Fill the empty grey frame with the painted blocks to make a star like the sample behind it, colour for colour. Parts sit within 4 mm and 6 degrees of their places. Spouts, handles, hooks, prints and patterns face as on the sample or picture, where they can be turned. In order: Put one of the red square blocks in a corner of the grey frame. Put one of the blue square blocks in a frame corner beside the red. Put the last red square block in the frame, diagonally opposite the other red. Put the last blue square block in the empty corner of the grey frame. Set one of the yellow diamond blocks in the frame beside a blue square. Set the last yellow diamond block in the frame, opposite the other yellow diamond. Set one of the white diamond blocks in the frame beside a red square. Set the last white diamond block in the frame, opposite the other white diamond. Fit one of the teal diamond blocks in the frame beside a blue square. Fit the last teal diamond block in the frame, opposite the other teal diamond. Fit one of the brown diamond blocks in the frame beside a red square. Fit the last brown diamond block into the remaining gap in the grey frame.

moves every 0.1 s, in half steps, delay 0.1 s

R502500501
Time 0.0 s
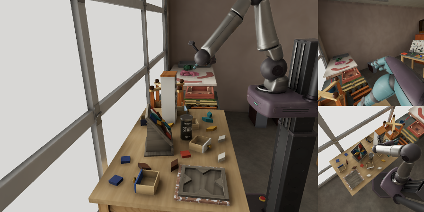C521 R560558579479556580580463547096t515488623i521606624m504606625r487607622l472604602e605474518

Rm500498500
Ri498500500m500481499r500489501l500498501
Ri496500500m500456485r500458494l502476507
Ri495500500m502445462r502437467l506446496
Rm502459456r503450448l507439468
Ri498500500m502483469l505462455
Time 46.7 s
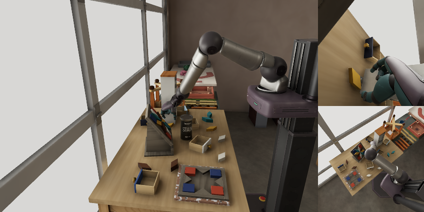C521 R510642572517591537409500541035t515512624i515581625m506544574r490540566l479539560e555523498

R496550489t500504500i500495500
R498542490t500504500i500495500
R500530494500500503500t500504500i500495500
R500516497t500504500i500495500
Rt500504500i500495500
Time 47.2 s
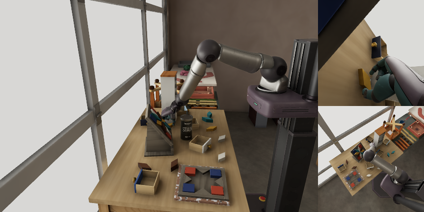C521 R509651570517591537409500541025t515519624i515573625m506544574r490540566l479539560e552532496

Rt500504500i500495500
Rt500504500i500495500
Rt500505500i500495500
Rt500501500i500499500
R502496501t500505499i500495499m500500499r500500499l500500499
R502490501t500509498i501491498m500500497r500500497l500500497
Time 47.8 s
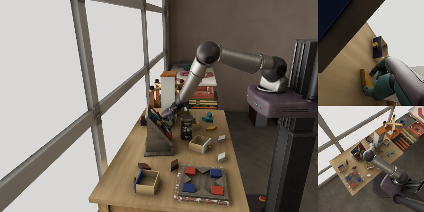C521 R509652570516591537409499541017t515523625i515567626m507544574r490540566l479539560e552533496

R503476500497500500500t501512497i502489497l501500497
R503460497493498502500m500500497r500500497
R505442488488498505500t501512497i502487496m500500497r500500497l501501498
R507424480479496509500m500500497l501500498
R509408465471494512500i501488497m500500497r500500497l500500498
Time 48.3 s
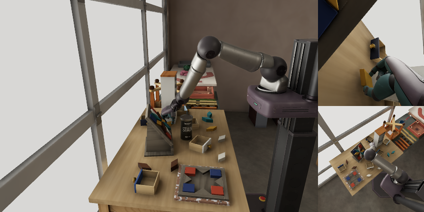C521 R509647569515592535409500541015t515525624i516566625m507544570r490540562l479540556e554526499

R511392454464492514500m500500497l500500498
R511384444457492516500m500500497r500501497l500500498
R513382435456492518500
R516388429453494518500m500500497r500501498l500501498
R521396423453494518500
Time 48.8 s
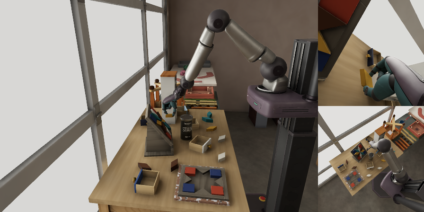C521 R510628559505599513407500537015t515525624i515566625m507544566r490541558l479540553e569499521

R526408414453496518500
R530418407453496518500m500501499r500501499l500501499
R534434395452496517500
R538446388453494515500
R539460381453490515500r499502499
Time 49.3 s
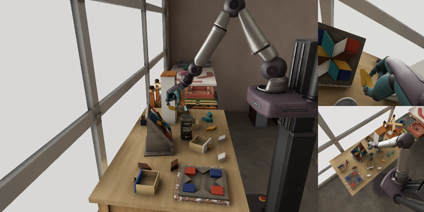C521 R515610541493598482406500534016t515525624i515566625m507545563r490542556l478541551e592485542

R540468376454488514500
R537480382457486513500
R534490398462486510500
R525502424469488508500
R516512453476490506500
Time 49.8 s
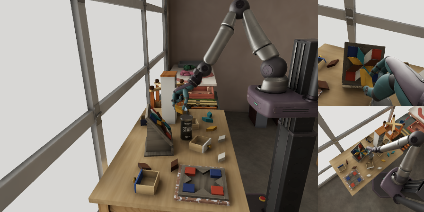C521 R522604517487588454404500527016t515525624i515566625m507545563r490543556l478542551e602489559

R509516477483494504500
R506512490
hold
hold
hold
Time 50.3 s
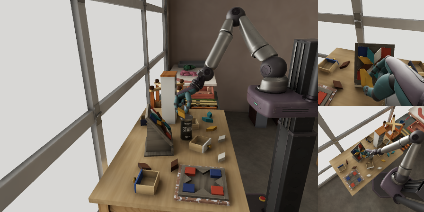C521 R524606511487582444403500522016t515525624i515566625m507545563r490543556l478542551e602497570

hold
hold
B498506500
B494517500
B489530500
B485541500
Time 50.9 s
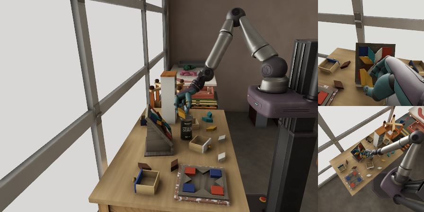C521 R524606509487582444403500522016t515525624i515566625m507545563r490543556l478542551e603497567

B482549500
B480556499
B478560499
B477562499
B477561500
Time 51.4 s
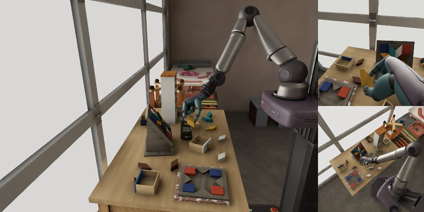C521 R533606482487582444403500523016t515525624i515566625m507545563r490543556l478542551e611497541

B479558500
B482552500
B485544500
B488534500
B491523500
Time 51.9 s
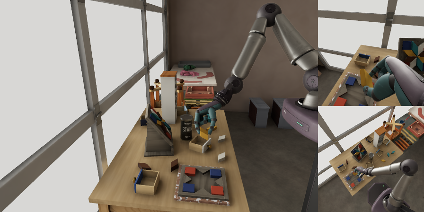C521 R542606451487582444403500523016t515525624i515566625m507545563r490543556l478542551e620497511

B496510499
hold
hold
hold
hold
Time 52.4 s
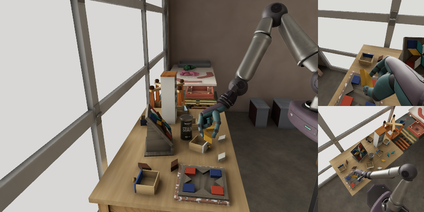C521 R544606447487582444403500523016t515525624i515566625m507545563r490543556l478542551e622498506

hold
hold
hold
R504506498507500498500
R504512495513500498500
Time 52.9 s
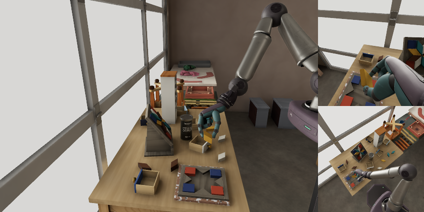C521 R544606446487582444403500523016t515525624i515566625m507545563r490543556l478542551e622497506

R508530491522502495500
R510546488529502493500
R515564486538504490500
R516576485543504489500
R515576486547504488500
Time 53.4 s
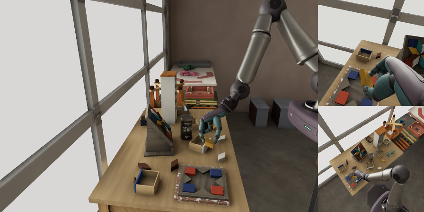C521 R545613445490589456403501524016t515525624i515566625m507545563r490543556l478542551e612492491

R510570488549502489500
R508562491550500488500
R504556493550498488500
R499554492549496486500
R497552492549494486500
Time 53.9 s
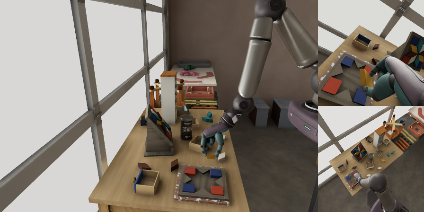C521 R547628444498599487403501525016t515525624i515566625m507545563r490543556l478542551e596492459

R494552492547494488500
R492550494549494489500
R490544497549492489500
R488538498547492491500e506566348
R487528500542492491500e511562373
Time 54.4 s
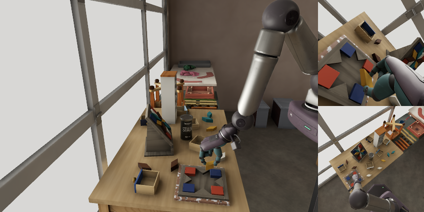C521 R546638444506598519402502522016t515525624i515566625m507545563r490543556l478542551e591501426

R490522502535492493500e513554401
R493514502525494495500e511542428
R499510502518496497500e509530452
R500504500511498499500
R502502501
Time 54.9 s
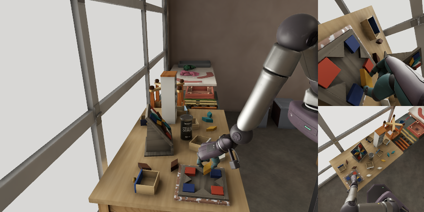C521 R544642444509591541402502517016t515525624i515566625m507545563r490543556l478542551e593511407

R502500501503500500500
hold
hold
Rt501512498i502487496
hold
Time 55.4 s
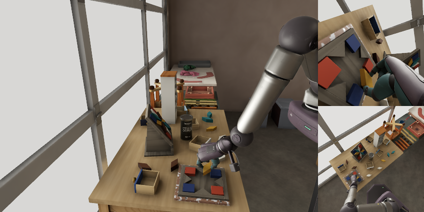C521 R544643444510589544402502517016t515525624i515566625m507545563r490543556l478542551e593512405

hold
hold
R502498504
hold
hold
hold
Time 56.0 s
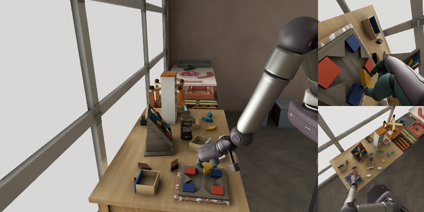C521 R544643444510589544402502517016t515524625i515565625m507545563r490543556l478542551e593512405

hold
R499510502
R497520500500500503500
R495524496499500502500
R497520492
R499514492497500500500
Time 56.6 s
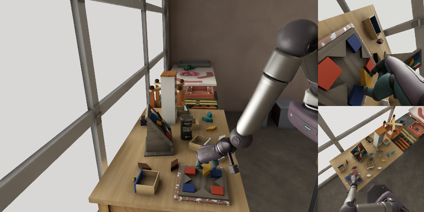C521 R543645444509589544402501517016t515524625i515565625m507545563r490543556l478542551e592514405

R503512497496500499500
R503510503493500499500
R503508508490500502500
R507504511489500504500
R509500511
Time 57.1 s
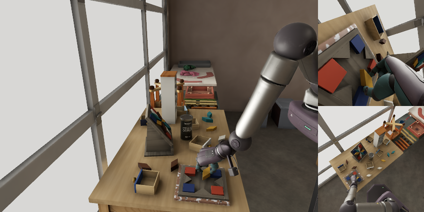C521 R543648443509591541402502517016t515524625i515565625m507545563r490543556l478542551e590516406

R508500509495500503500
hold
hold
hold
hold
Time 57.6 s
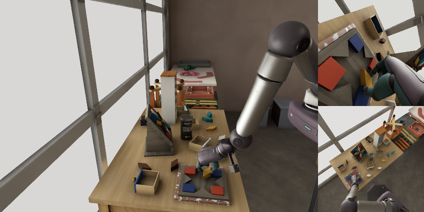C521 R544648444508592538401501517016t516524625i515565625m507545563r490543556l478542551e589514410

Rt500510498i501491498
Rt500503499i500497499
Rt500499500i500501500
Rt500497500i500503500
Rt500495500i500505500
Rt500486500i500516500m500499505r500498504l501498502
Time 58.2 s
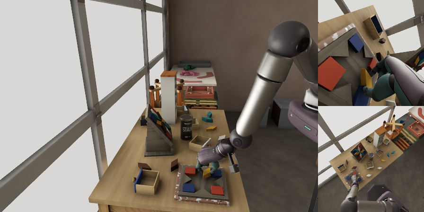C521 R544648444508592538401501517019t515523625i515567625m507545563r490543556l478542551e589514410

Rt500484499i500514500m500499506l501497503
Rt500486499i500509500m500500506r500498507l500498505
Rm499500506r500500504
Rt500502500m499500505r500500502l501500502
Rt500506501r500500502l501500502
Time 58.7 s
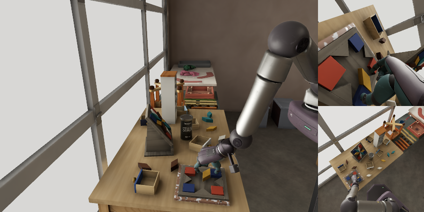C521 R544648445508592538401501517042t515506624i515582625m507544570r490541562l478539556e588515410

Rm500500502r500500502
Rr500500502l500500502
Rt500503500r500500502l500500502
Rt501502500
Rt501502500r500499501
R502496501
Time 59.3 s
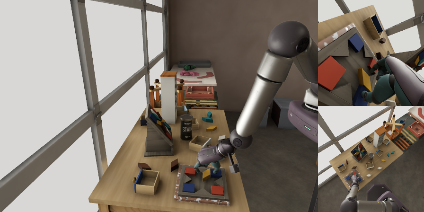C521 R544648444508592538401501517036t515512624i515582625m506544574r490541566l478539559e589515410

R502488501
R503478503500502500500
R506468508496504502500t500499500
R510462516490508502500
R515462529483514504500
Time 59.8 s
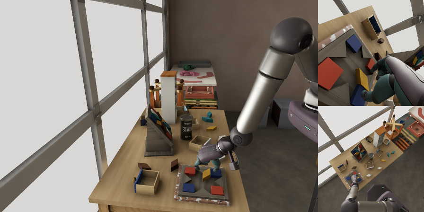C521 R544645445508593537402501518036t515512624i515582625m506544574r490540566l478539559e590512410

R522466542476520506500
R531472556469524508500
R538476567465528510500
R541482575463528513500
R542486580461530514500
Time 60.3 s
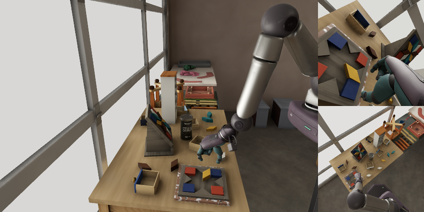C521 R549639453507598519405501532036t515512624i515582625m506544574r490540566l478539559e589503427

R544488585463530516500
R544488590463530519500
R546488597465530520500
R545486604466530521500
R546486610468532522500
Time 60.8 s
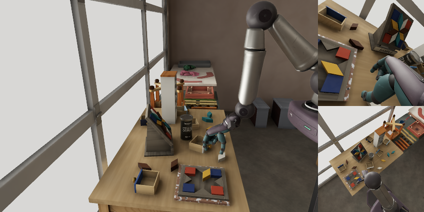C521 R557637470497600494414501551036t515512624i515582625m506544574r490540566l478539559e590498461

R545488617468532522500
R547490624469534524500
R547492630472536523500
R545494633476538525500
R546500634479538524500
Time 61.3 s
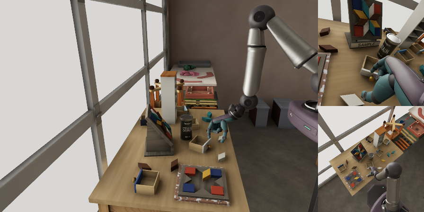C521 R564635493478595476428501569036t515512624i515582625m506544574r490540566l478539559e605500494

R545504633482540524500
R543508634483542523500
R541512630487544521500
R541516630489546519500
R541518630493546518500
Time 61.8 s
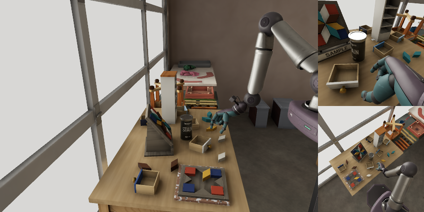C521 R571636519456586474450500587036t515512624i515582625m506544574r490540566l478539559e624506514

R543516631495548515500
R546512631498546509500
R547506627500546506500
R540508610502540504500
R531510587502536504500
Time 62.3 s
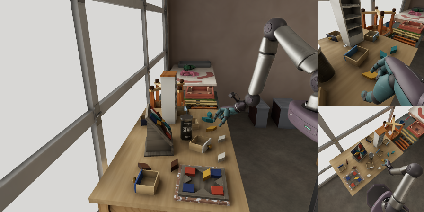C521 R579639546444582488479500598036t515512624i515582625m506544574r490540566l478539559e634512522

R516516556499526504500
R507518529499518504500
R500514513500512503500
hold
hold
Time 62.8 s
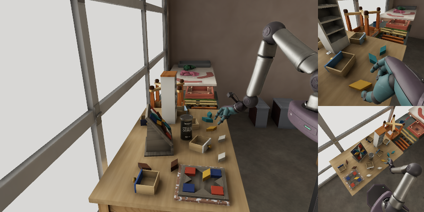C521 R582642556440580496495500600036t515512624i515582625m506544574r490540566l478539559e634516525

hold
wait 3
R501498496
R500496494
hold
hold
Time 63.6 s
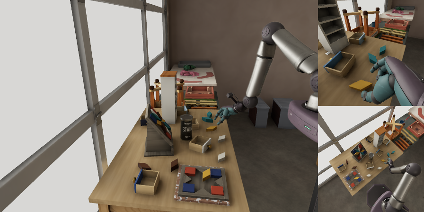C521 R581642556440580497496500600036t515512624i515582625m506544574r490540566l478539559e633517524

hold
hold
R490518497t500505500i500495500
R477534496
R467548496i500495500
R464550496502498501500t500504500i500495500
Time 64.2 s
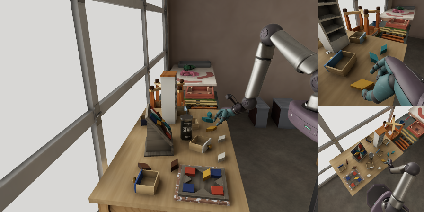C521 R579645556440580497496500600030t515516624i515578625m506544574r490540566l478539559e631519525

R471540497t500504500i500495500
R480530496t500504500i500495500
Rt500504500i500495500
Rt500504500i500495500
Rt500504500i500495500
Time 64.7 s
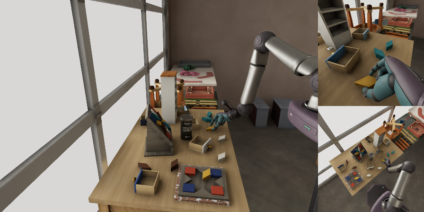C521 R574652555440580497495500600021t515521625i515571625m506544574r490540566l478539559e626527527

Rt500505500i500495500
Rt500505500i500495500
Rt500502499i500497499
R501496498t500506498i501493498m500500499r500500499l501500499
R501490498t500510497i501489497m500500497r500500497l501500497
R498476496499500502500t500512497
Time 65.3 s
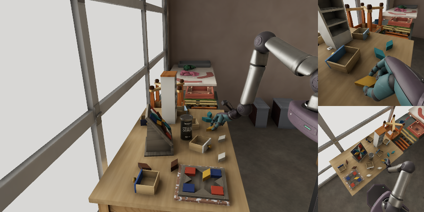C521 R574652555440580497495499600016t515524624i515566625m506544574r490540565l479539559e626527527

R497462492499498502500t501512498i501489497m500500497r500500497l501500497
R490450478499496504500t501511498m500500497r500500497l501501497
R480442459499494504500m500500497
R465442433499492507500m500500497r500500497l500500498
R453446410498488509500m500500497r500501497l500500498
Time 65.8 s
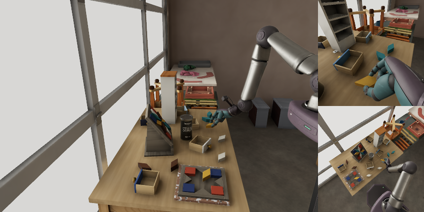C521 R572644552438579495493500600015t515525624i515566625m506544569r490540561l479540554e627521525

R445452392499486510500
R444458384499484510500m500500497r500501498l500501498
R444462378498482509500
R445466377498482506500
R446468375498480506500m500501498r500501499l500501499e461484469
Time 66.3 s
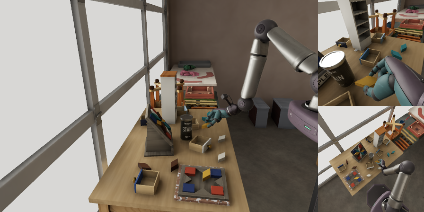C521 R561635530435575488483500599015t515525624i515566625m506544564r490541557l479540552e622514519

R447470374499480504500e458486466
R450474373499480504500
R452478372499480502500r499501499l500501500
R453484370499480502500
R454488369500482500500
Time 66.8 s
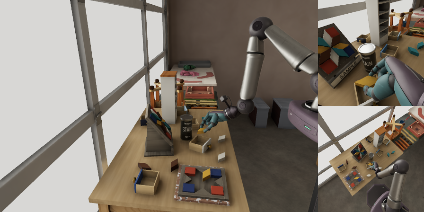C521 R550630505435573479470501595016t515525624i515566625m506545563r490542556l478542551e613511511

R458494367500482500500
R460500366500482500500
R462506365500484497500
R465510365500484497500
R467516366500486497500e430530440
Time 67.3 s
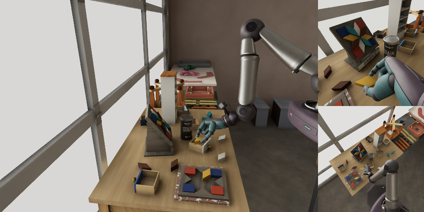C521 R542629478439574471459501591016t515525624i515566625m506545563r490542556l478542551e599512501

R470518366501486498500e430536437
R472522366501486496500e432540432
R476522364501486496500e435540426
R479524364501488496500e437542423
R484528365501488496500
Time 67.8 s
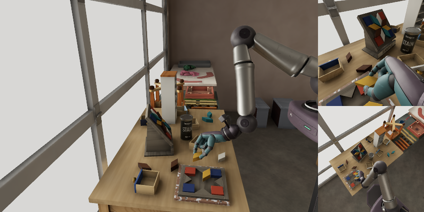C521 R536633451443575466450502587016t515525624i515566625m506545563r490542556l478542551e586518488

R487530376503488497500
R492534393501490498500
R495534420501490498500
R499532449
R501526474500494500500
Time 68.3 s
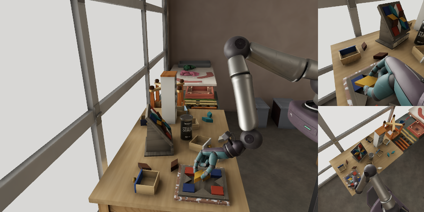C521 R533640429448577463444502583016t515525624i515566625m506545563r490542556l478542551e575527474

R503516490
hold
hold
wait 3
R502498504
hold
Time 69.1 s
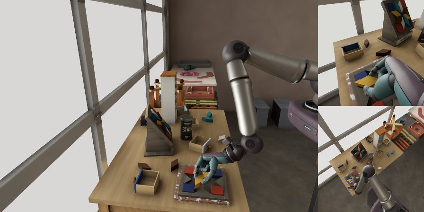C521 R534643427448577462443502582016t515525624i515566625m506545563r490542556l478542551e573531471

hold
hold
hold
R504510501500502500500
R506520502
R506524508
